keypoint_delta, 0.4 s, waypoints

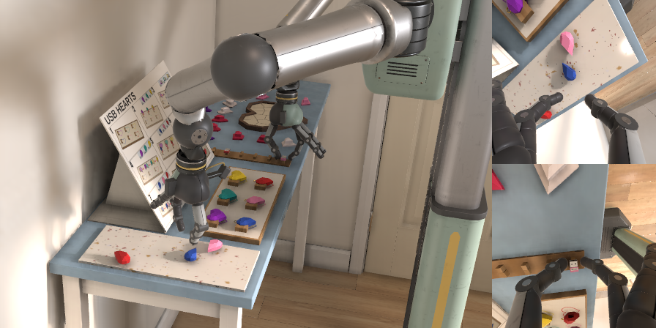R 150 845 1791, 3 99 -15, 97 -7 -22, 19, tips 0 -19 145, 23 103 129, 0 17 147, -23 103 129. L -81 777 1256, -3 100 4, 56 5 -82, 33, tips 0 26 145, 23 -103 129, 0 -25 146, -23 -103 129. Base. Camera 1669, 2 44 90, 100 -5 0

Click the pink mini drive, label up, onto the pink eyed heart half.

R500500501518499495482501504t500508500i500500500m500491500r500501500 L500500500t500500500i500499500m500500500r500500500 B500500500
